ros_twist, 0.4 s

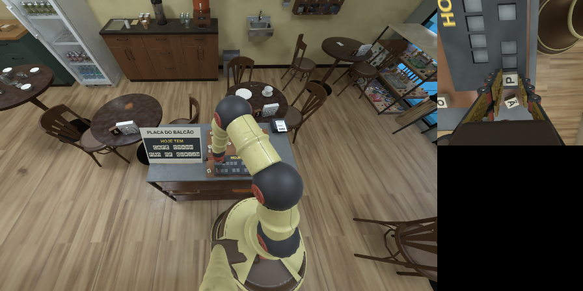R 441 183 61, -1 0 -100, -100 1 1, 30. Base. Head -2 59. Camera 46 193 1068, 51 -2 -86, -3 -100 0

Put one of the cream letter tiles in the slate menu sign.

twist: {linear: {x: 0.000, y: 0.000, z: -0.012}, angular: {x: 0.00, y: 0.00, z: 0.00}}
gripper: {position: 0.026}
cmd_vel: {linear: {x: 0.000, y: 0.000}, angular: {z: 0.000}}
head: {pan: 0.00, tilt: 0.00}
